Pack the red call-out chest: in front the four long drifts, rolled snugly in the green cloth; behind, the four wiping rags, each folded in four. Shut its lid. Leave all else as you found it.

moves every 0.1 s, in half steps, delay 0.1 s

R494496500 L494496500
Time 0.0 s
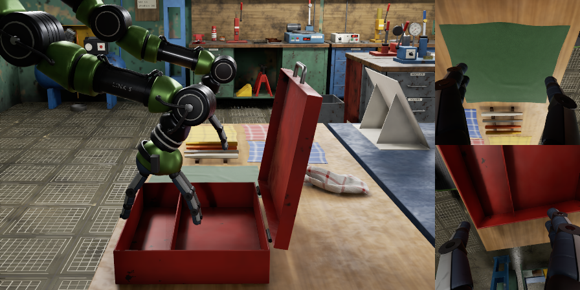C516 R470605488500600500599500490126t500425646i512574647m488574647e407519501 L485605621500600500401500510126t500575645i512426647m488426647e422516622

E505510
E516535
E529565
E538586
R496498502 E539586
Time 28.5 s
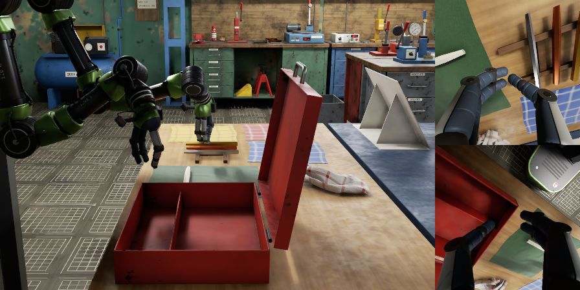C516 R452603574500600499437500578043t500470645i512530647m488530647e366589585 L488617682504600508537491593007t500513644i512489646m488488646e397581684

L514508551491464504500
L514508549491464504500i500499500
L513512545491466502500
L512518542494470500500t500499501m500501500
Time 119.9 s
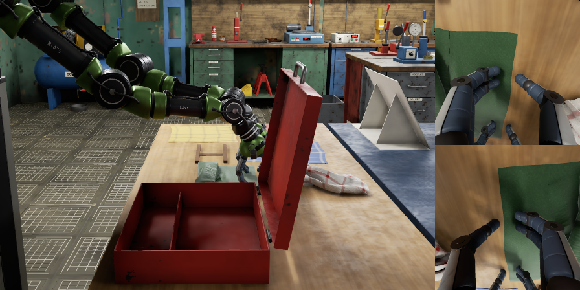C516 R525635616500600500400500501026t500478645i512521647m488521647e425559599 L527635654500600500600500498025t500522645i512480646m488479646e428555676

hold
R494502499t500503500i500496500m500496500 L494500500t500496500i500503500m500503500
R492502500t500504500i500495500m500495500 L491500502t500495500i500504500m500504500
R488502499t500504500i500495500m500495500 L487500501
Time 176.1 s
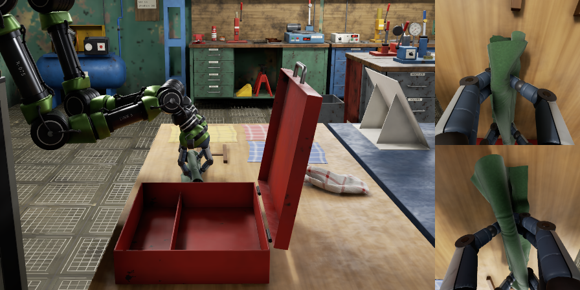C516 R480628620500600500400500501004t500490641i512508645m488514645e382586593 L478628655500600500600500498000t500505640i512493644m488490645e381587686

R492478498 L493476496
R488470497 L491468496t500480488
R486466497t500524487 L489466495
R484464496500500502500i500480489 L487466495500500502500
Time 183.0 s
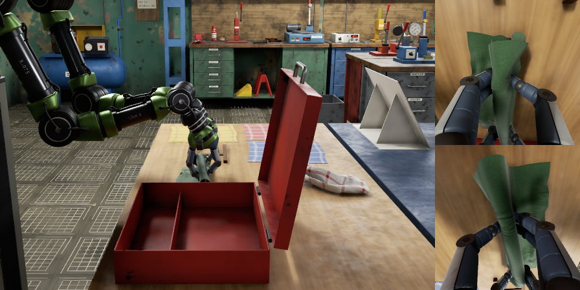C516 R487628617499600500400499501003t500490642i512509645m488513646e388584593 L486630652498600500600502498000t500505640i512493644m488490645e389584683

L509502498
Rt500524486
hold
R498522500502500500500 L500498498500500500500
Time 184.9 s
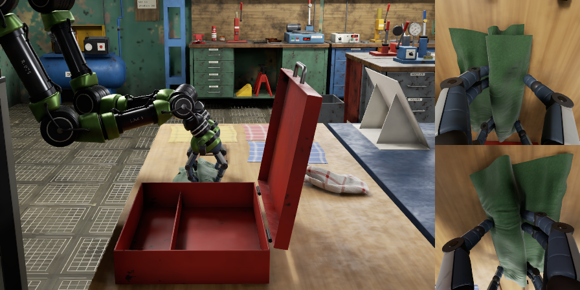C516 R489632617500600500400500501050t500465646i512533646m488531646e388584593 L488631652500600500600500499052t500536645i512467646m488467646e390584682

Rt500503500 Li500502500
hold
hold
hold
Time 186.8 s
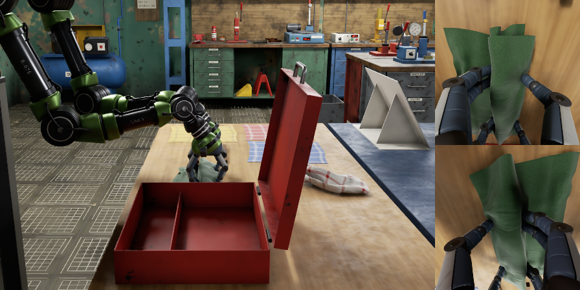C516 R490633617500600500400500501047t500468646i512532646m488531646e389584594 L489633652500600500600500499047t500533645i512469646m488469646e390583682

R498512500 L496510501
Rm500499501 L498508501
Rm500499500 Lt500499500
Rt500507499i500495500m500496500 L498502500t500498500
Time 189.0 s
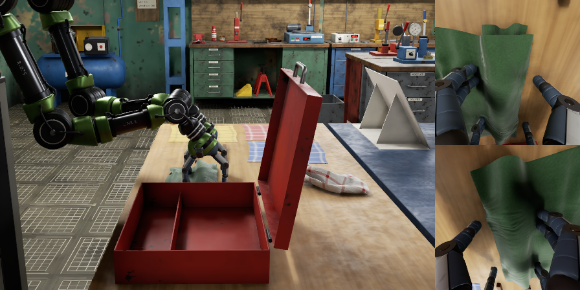C516 R489634617510599500401510501094t500446645i512557646m488557646e384585593 L489634652510600500600490499094t500553645i512441645m488443646e386585684

R487498501501500488500i500499500m500499500 L487496501501500488500i500505501m500501500
R487500501501500490500i500498500m500498500 L487498501501500490500i500506501m500502500
R487500501500500492500i500497500m500498500 L488498499m500502500
Ri500498501m500498501 L492500500500500494500i500505501m500502501
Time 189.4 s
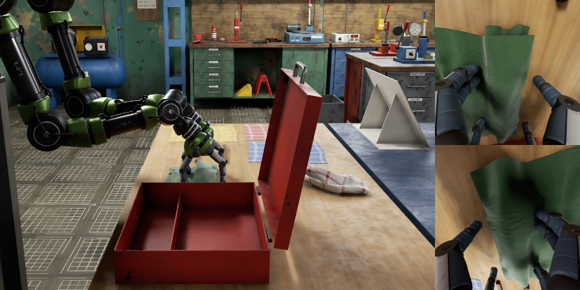C516 R488633617516599500401516501091t500447645i512555646m488555646e380587592 L487633652515599500599485499091t500553645i512445646m488445646e382586685

Ri500498501m500498501
R496502501 Li500503501m500502501
Ri500499501 L498502500500500498500
Ri500499501m500499500 Li500502500
Lm500502500
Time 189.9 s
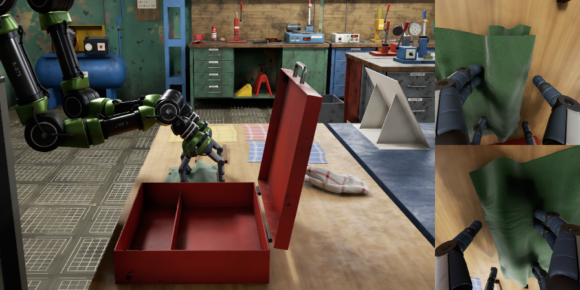C516 R487633617517599500401517501089t500447645i512553647m488553647e378587591 L486633652517599499599483499089t500553645i512448647m488447647e380587685

Rm500499500
Ri500499500 Li500499500m500502500
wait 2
R500500502500500500500t500501500 L498498500500500502500t500498500i500501500
R501496502501500504500t500509500i500493500m500493500 L499496496501500504500t500491500i500506500m500506500
R503494505501500511500t500504500i500496500m500496500 L501494494499500510500t500496500i500503500m500504500
R505494503500500515500t500510500i500492500m500492500 L502492492500500515500t500491500i500507500m500507500
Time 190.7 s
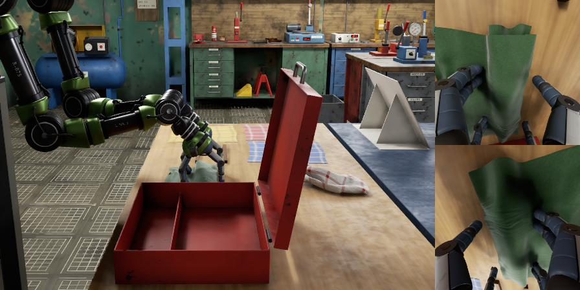C516 R487633617516599500401516501085t500449645i512551647m488551647e379587591 L486633652516599500599484498084t500551645i512450647m488449647e380587685

R503498503499500518500t500499500i500499500m500500501 L503496495499500518500t500502500i500499500m500501500
R504504501499500520500i500501500m500501500 L505502497501500519500t500502500i500499500
R504508501499500518500 L502508499499500518500m500498500
R502508500500500515500 L502510500500500515500
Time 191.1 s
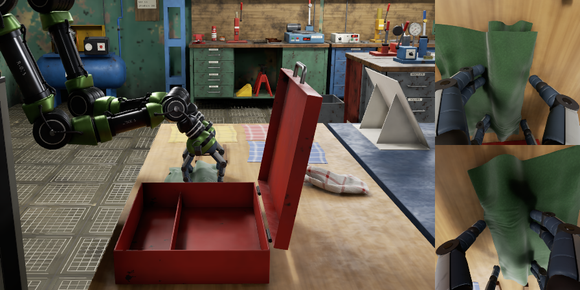C516 R488633618507600500400507501077t500453645i512546647m488547647e384585593 L487632651507600500600493499077t500547645i512453647m488453646e385585683

R500506500
hold
hold
hold
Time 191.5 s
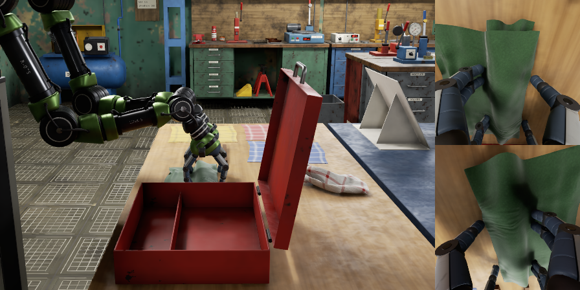C516 R489634618500600500400500501080t500451645i512548647m488548647e388584594 L487634651500600500600500498079t500549645i512452647m488452646e389584682

hold
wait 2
Rt500505500i500495500m500495500 Lt500494500i500505500m500505500
hold
Rt500505500i500495500m500495500 Li500505500m500505500
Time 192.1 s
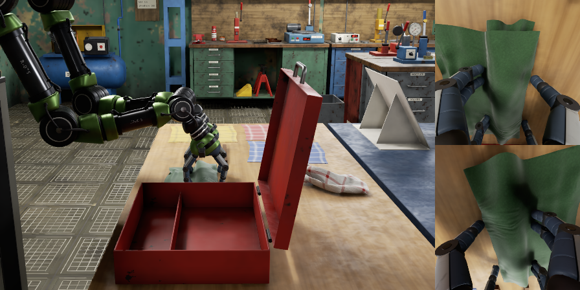C516 R489634618500600500400500501078t500452645i512547647m488547647e388584594 L487634651500600500600500498078t500548645i512453647m488453646e389584682

Rt500505500i500495500m500495500 Lt500495500i500505500m500505500
Rt500505500i500495500m500495500 Lt500495500i500505500m500505500
Rt500505500i500495500m500495500 Lt500495500i500505500m500505500
Rt500505500i500495500m500495500 Lt500495500i500505500m500505500
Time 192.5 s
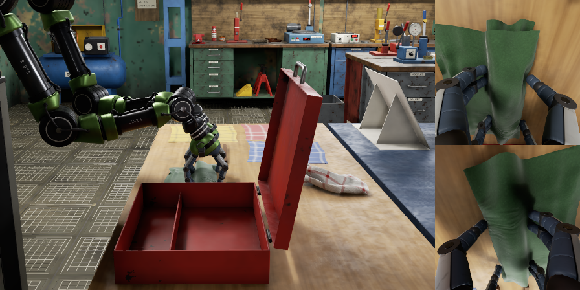C516 R489634618500600500400500501066t500458645i512541647m488541647e388584594 L487634651500600500600500498064t500541645i512459647m488459646e389584682

Rt500505500i500495500m500495500 Lt500495500i500505500m500505500
Rt500505500i500495500m500495500 Lt500495500i500505500m500505500
Rt500505500i500495500m500495500 Lt500495500i500505500m500505500
Rt500505500i500495500m500495500 Lt500495500i500505500m500505500
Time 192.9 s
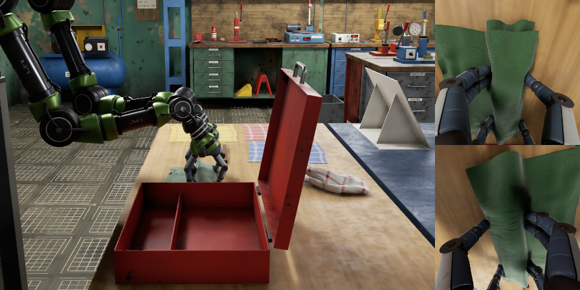C516 R489634618500600500400500501057t500461645i512535647m488536647e388584594 L487634651500600500600500498054t500536645i512465647m488465647e389584682

Rt500505500i500495500m500495500 Lt500495500i500505500m500505500
Rt500505500i500495500m500495500 Lt500495500i500505500m500505500
Rt500505500i500495500m500495500 Lt500495500i500505500m500505500
Rt500505500i500495500m500495500 Lt500495500i500505500m500505500
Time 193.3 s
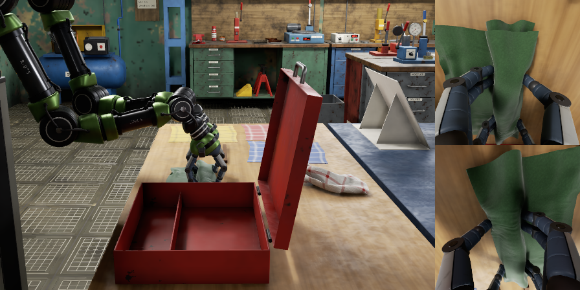C516 R489634618500600500400500501048t500465646i512530647m488530647e388584594 L487634651500600500600500499045t500532646i512470647m488470647e389584682

Rt500501500i500495500m500495500 Lt500499500i500505500m500505500
Ri500495500m500494500 Li500506500m500505500
Ri500494500 Li500506500m500506500
Rt500501499m500494499 Li500507499m500506499
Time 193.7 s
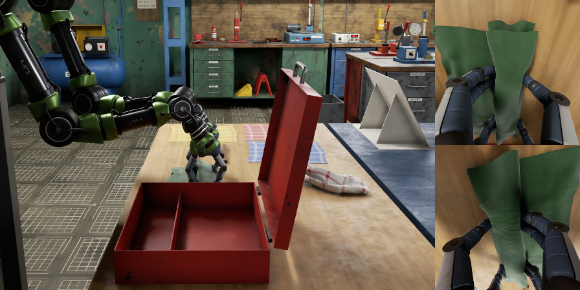C516 R488634618500600500400500501046t500464646i512527647m488528647e388584594 L487634651500600500600500499042t500532646i512473647m488473647e389584682

Rt500501499i500494499m500493499 Lt500499499i500507499m500506499
Ri500493499m500493499 Li500507499m500506499
Rt500501500 Lt500499500m500506500
Rt500501500i500494499m500494499 Lt500499500i500507500m500506500
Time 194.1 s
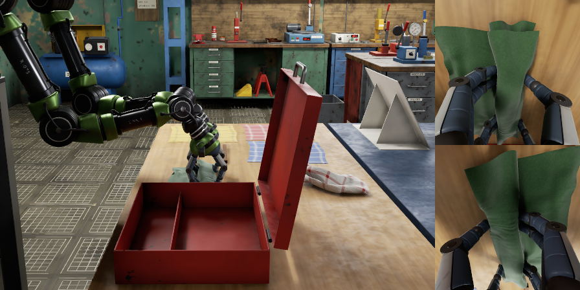C516 R488634618500600500400500501046t500462645i512524647m488525647e388584594 L487634651500600500600500499041t500535646i512476647m488476647e389584682

Rt500501500i500494499m500494499 Lt500499500m500506500
Rt500501500i500494500m500494500 Lt500499499i500507499m500507499
Rt500501500m500494500 Lt500499500i500508499m500507499
Rt500501500i500494499m500494499 Lt500499500i500508499m500507499
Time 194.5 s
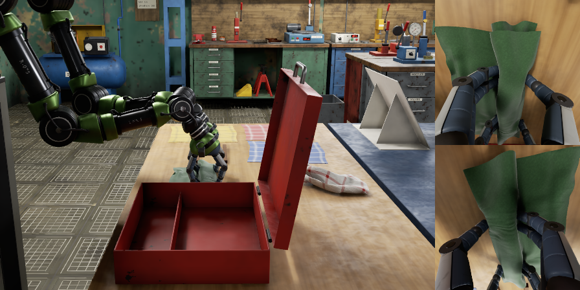C516 R488634618500600500400500501045t500460645i512521647m488523647e388584594 L487633651500600500600500499041t500537646i512480648m488479647e389584682

Rt500501500i500493499m500493499 Lt500499500i500507499m500507499
Rt500501500i500493499m500493499 Lt500499500i500508499m500507499
Rt500501500i500493499m500493499 Lt500500499i500508499m500507499
Rt500501500i500493499m500493499 Li500508499m500507499
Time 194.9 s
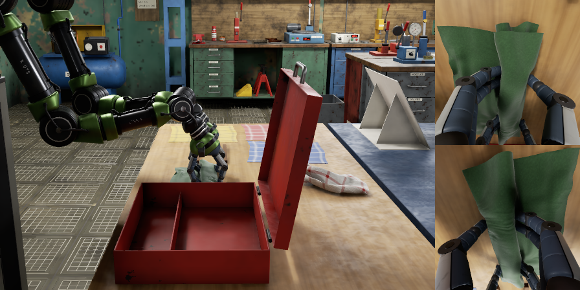C516 R488634618500600500400500501045t500457646i512518647m488520647e388584594 L487633651500600500600500499040t500541646i512484648m488483647e389584682

Rt500501500i500493499m500493499 Lt500500499i500508499m500507499
Rt500501500i500493499m500493499 Li500508499m500507499
Rt500501500i500493499m500493499 Lt500499500i500508498m500507499
Rt500501500i500493499m500493499 Lt500499500i500508498m500507499
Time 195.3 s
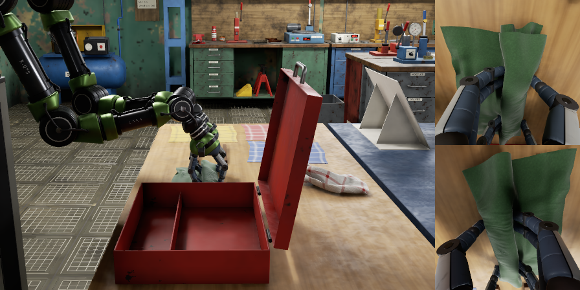C516 R488634618500600500400500501044t500454646i512515648m488516648e388584594 L487633651500600500600500499039t500544645i512489648m488488647e389584682

Rt500501500i500492499m500493499 Li500508499m500507500
Rt500501500i500492499m500492499 Lt500499500m500507499
Rt500501500i500498499m500492499 Li500507499m500507499
Rt500501500m500492499 Lt500495500i500505497m500506497
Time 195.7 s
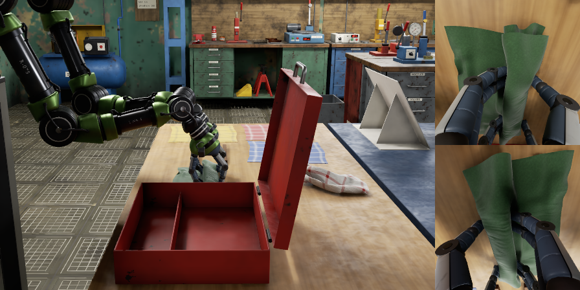C516 R488634618500600500400500501043t500452645i512511648m488512648e388584594 L487633651500600500600500499036t500546645i512493648m488493648e389584682

Ri500496498m500496498 Lt500485500i500511495m500511495
Rt500510500i500490497m500491496 Lt500476497i500516491m500516491
Rt500519499i500485494m500485493 Lt500474496i500516491m500517491
Rt500526497i500482492m500482491 Lt500478496i500515493m500516493
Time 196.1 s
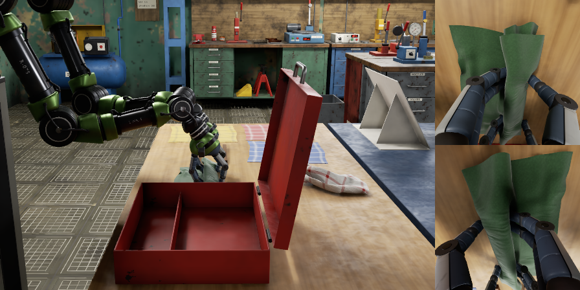C516 R488634618500600500400500501041t500451645i512509647m488510647e388584594 L487633651501600500600499499024t500540645i512500645m488498645e389584682

Rt500521497i500485493m500485493
Rt500515498i500489496m500489496 Lt500488498i500509497m500510496
Rt500508499i500493499m500493499 Lt500492499i500505498m500506498
Rt500503500i500496501m500496501 Lt500497501i500502500m500503500
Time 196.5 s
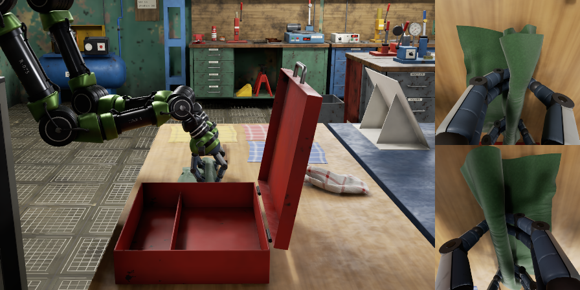C516 R488633618501600500400501501020t500463644i512500644m488501643e388584594 L487632651501600500600499499013t500534644i512504644m488503644e389584682

Rt500502501i500497501m500497501 Lt500499501i500501500m500502500
Rt500503500i500496500m500496500
Lt500497500
hold
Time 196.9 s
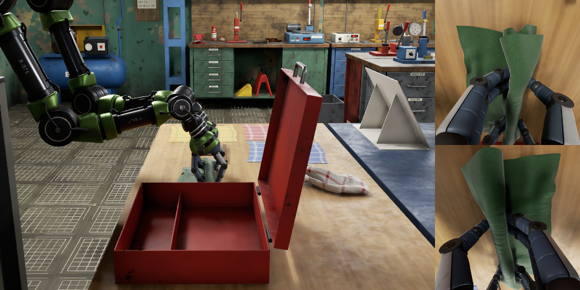C516 R488633618501600500400501501022t500461645i512500646m488500646e388584594 L487632651501600500600499499015t500535645i512503645m488502645e389584682

Rt500505500
hold
hold
hold
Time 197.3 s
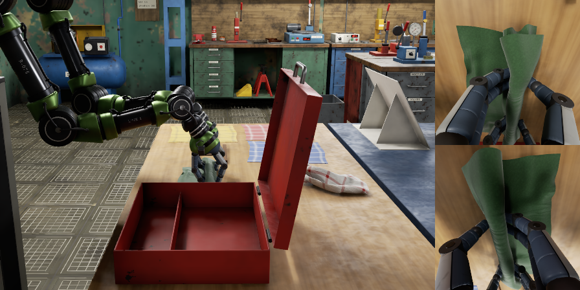C516 R488633618501600500400501501022t500461645i512499646m488500646e388584594 L487632651501600500600499499016t500535645i512503645m488502645e389584682

hold
hold
hold
hold
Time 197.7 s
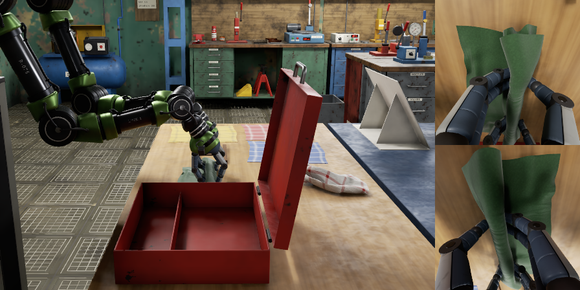C516 R488632618501600500400501501022t500461645i512499646m488500646e388584594 L487632651501600500600499499016t500535645i512503645m488502645e389584682

hold
hold
hold
hold
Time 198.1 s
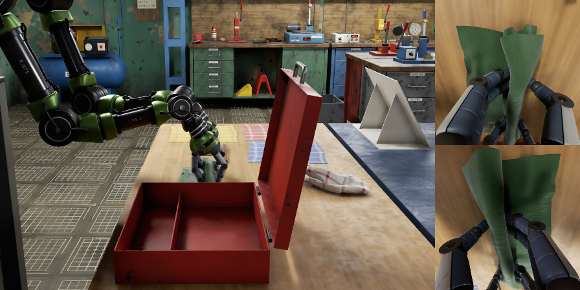C516 R488632618501600500400501501022t500461645i512499646m488500646e388584594 L487632651501600500600499499016t500535645i512503645m488502645e389584682

hold
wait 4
R498508500 L500506502
R500504500 L500504502
R500498500 L500498502
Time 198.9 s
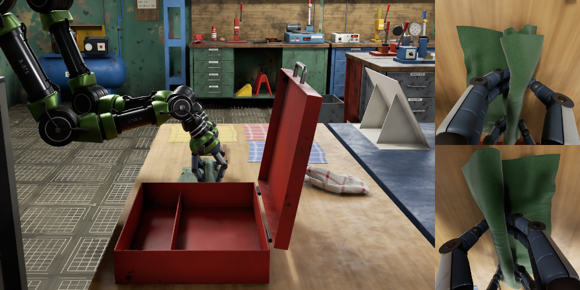C516 R488632618501600500400501501021t500461645i512499646m488500646e388584594 L487632651501600500600499498015t500535645i512503645m488502645e389584682

R500494500 L498492500
R498488500m500496499 L498486500
R498484500 L498482500t500496500
R498480501t500505499 L498478501t500496500i500503499m500503499
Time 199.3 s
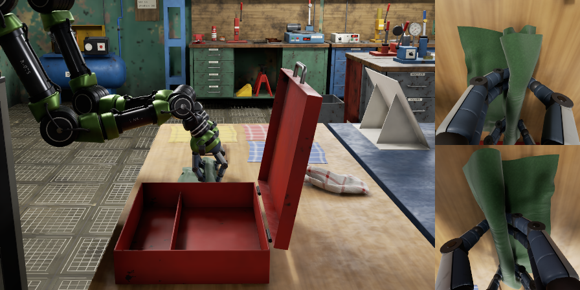C516 R489632618500600500400500501018t500463645i512498646m488499646e388584594 L487632651500600500600500499014t500534645i512503645m488502646e389584682

R498478501t500506499i500497498m500496498 L498478501t500495499m500504498
R498478501t500506499i500497498m500496498 L498478501t500494499i500504498
R498478500t500506499i500497498m500495497 L498480500t500494499m500504498
R500478500t500506499i500497498 L498478500t500494499i500503498m500504498
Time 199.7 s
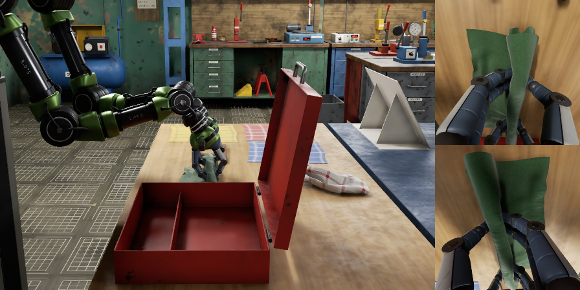C516 R488629618500600500400500501012t500467645i512496645m488497645e388584594 L487628651500600500600500498008t500530644i512506644m488504645e389584682

R498478500t500507499i500496498m500495498 L498480500t500494499m500504498
R498480500t500507499 L498480500t500494499i500503499m500504498
R498484500t500508499i500495498m500494497 L498484500t500494498i500503498
Rt500508498i500494497m500493496 Lt500494498i500504498m500505497
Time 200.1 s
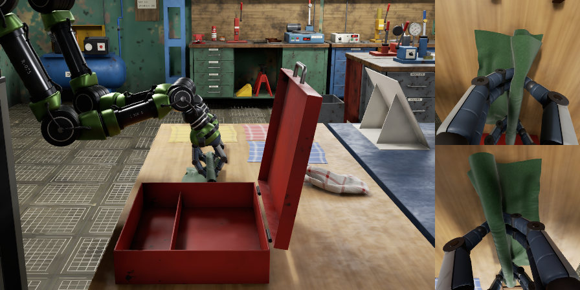C516 R488626618500600500400500501011t500469644i512497645m488498646e389584594 L487626651500600500600500498002t500526644i512507644m488506644e390584682

Rt500509498i500493496m500492495 Lt500493498
Rt500510498i500492496m500491495 Lt500493498i500505497m500506496
R498494501t500510498i500492495 Lt500492497
Rt500511497i500491494m500490494 Lt500491497i500505497m500507496
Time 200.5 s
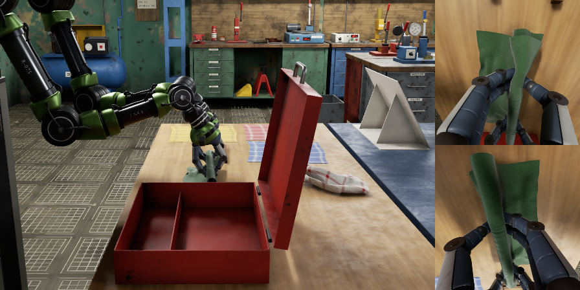C516 R489625618500600500400500501009t500471644i512497646m488498646e389584594 L487625651500600500600500498001t500525644i512507643m488506644e390583682

Rt500511497i500490494m500489494 Lt500491497i500506497m500507496
Rt500512497 Lt500490497i500506496m500508495
Rt500513497i500489494m500488493 Li500507496
Rt500500501i500501501m500501500 Lt500489497m500509495
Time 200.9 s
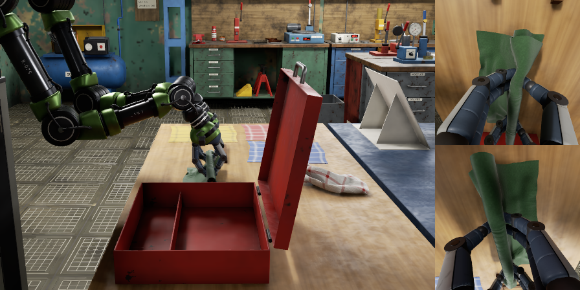C516 R489625618500600500400500501008t500472644i512497645m488498646e389584594 L487625651500600500600500498000t500524643i512508643m488506644e390583682

Rt500508499i500495498m500495497 Lt500488496i500507496
Rt500516496i500489494m500488494
Rt500521493i500485491m500485491 Lm500510494
hold
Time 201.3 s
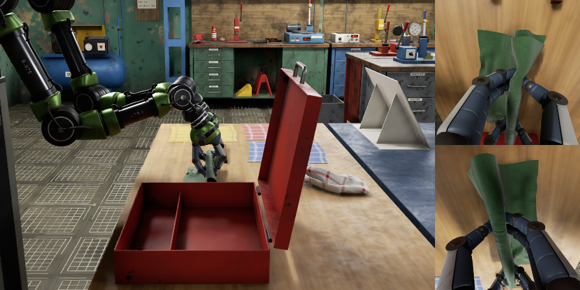C516 R489625618500600500400500501008t500474644i512499647m488499646e389584594 L487625651500600500600500498000t500523643i512508643m488506644e390583682

hold
hold
hold
hold
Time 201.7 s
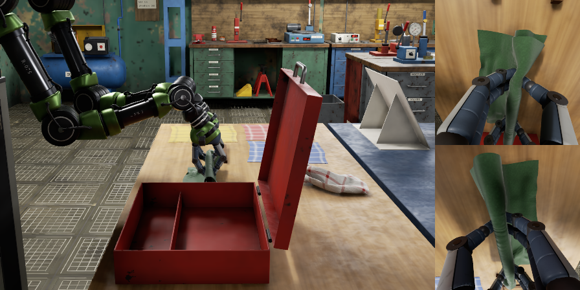C516 R489625618500600500400500501006t500475643i512499647m488499646e389584594 L487625651500600500600500498000t500523643i512508643m488506644e390583682

hold
hold
hold
hold
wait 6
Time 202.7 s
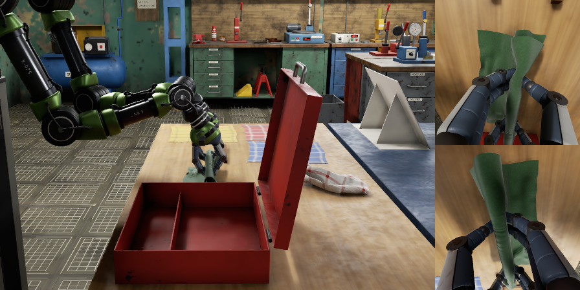C516 R489625618500600500400500501006t500476643i512499647m488499646e389584594 L487625651500600500600500498000t500523643i512508643m488506644e390583682

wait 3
R498496500 L498498500
R500498500 L500500500
R504502501 L502502500
R506504500 L504504499
R506506500 L506508500
R506508500 L506508500
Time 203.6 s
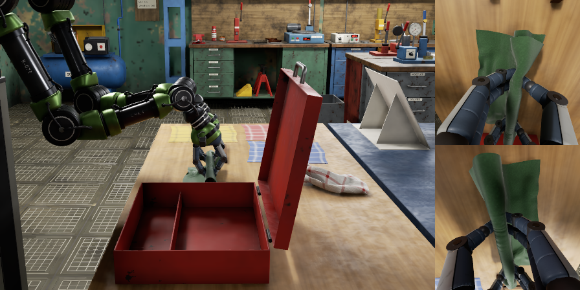C516 R489626618500600500400500501006t500476643i512499646m488499646e389583594 L488626651500600500600500498000t500523643i512508643m488506644e390583682

R504508501 L506508501
R504506501 L504506501
Rt500516495m500485492
hold
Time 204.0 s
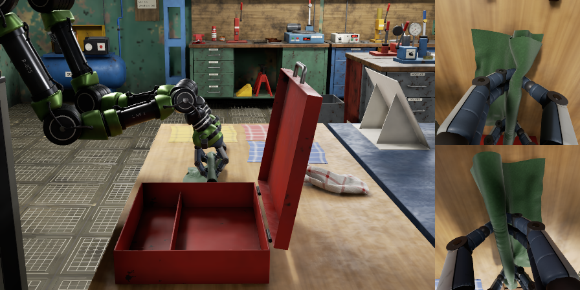C516 R490628618500600500400500501005t500476643i512498646m488499646e390583594 L489627651500600500600500498000t500523643i512508643m488506644e391583682

hold
hold
R500502500t500514496i500490494m500489494 L500502500t500491497i500503497m500505496
R504506499t500505499i500507499m500507499 L504506499t500498500i500486502m500488501
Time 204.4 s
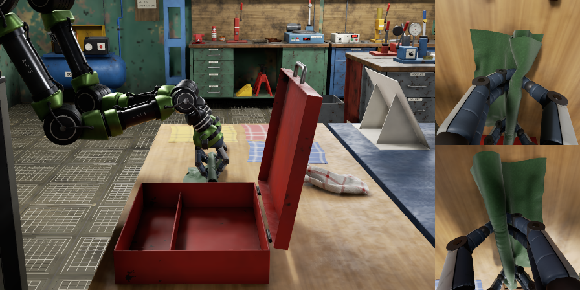C516 R491628618500600500400500501005t500476643i512498646m488499646e390583594 L489628651500600500600500498000t500523643i512508643m488506644e391583682

R506508500t500495502i500527501m500526501 L506508500t500507502i500468504m500473503
R508508500t500490503i500531501m500531501 L508508500t500511503i500464504m500470503
R508508500t500488503i500528501m500528501 L508508500t500511502i500472502m500472502
R506506500t500494501i500515500m500515500 L508506500i500484500m500482500
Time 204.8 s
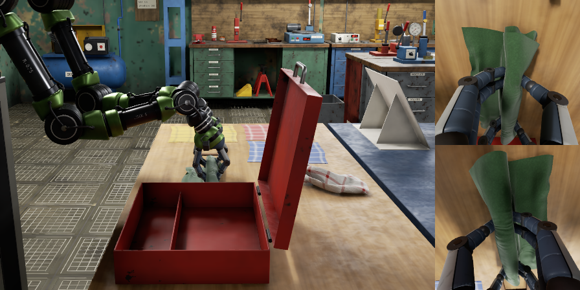C516 R492629618500600500400500501027t500473645i512517647m488518647e391583594 L491629651500600500600500498026t500527645i512483646m488486646e392582681

R506506500t500498500m500506500 L506506500t500502500i500493500
R506506500 L506506500m500496500
R508508500 L506508500
R506508500 L508508500
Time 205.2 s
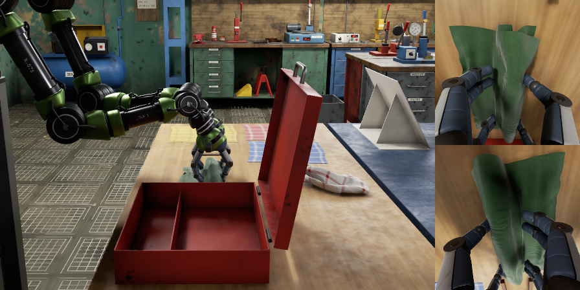C516 R493630618500600500400500501048t500467646i512532647m488532647e392582595 L492630650500600500600500499048t500533645i512468646m488469646e393582681

R506510500 L506510501
R502510499 L504510501
R500510500 L500510500
R500510500 L498510500
